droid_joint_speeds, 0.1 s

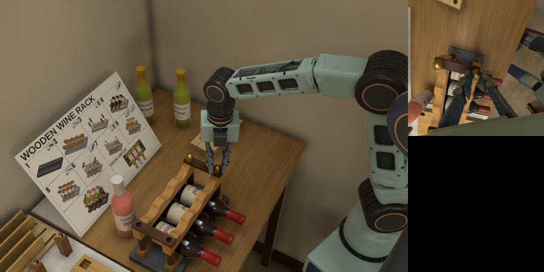R joints -47 11 -24 107 5 63 61, 417 185 181, 1 0 -100, -64 -77 -1, 22. Torso joints 308. Base. Camera -145 724 1070, 53 -47 -71, -65 -76 0

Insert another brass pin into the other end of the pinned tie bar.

[0.00, -0.01, 0.00, 0.01, 0.00, 0.00, 0.00, 0.74, 0.000, 0.000, 0.000, 0.00]
